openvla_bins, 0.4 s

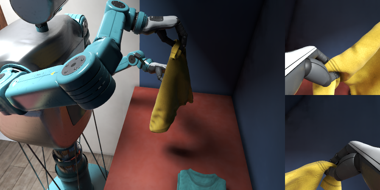R 120 -157 734, 57 65 50, 82 -43 -38, 0, tips 17 39 124, 21 53 126, 3 47 125. L 119 -42 1004, 26 86 -45, -96 25 -8, 0, tips 17 -43 122, 21 -54 126, 3 -46 123. Base. Camera 886, 1 -78 -63

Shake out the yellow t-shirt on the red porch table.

147 147 117 129 133 129 0 128 128 128 128 128 128 128 128 128 155 97 128 173 134 108 0 128 128 128 128 128 128 128 128 128 128 128 128
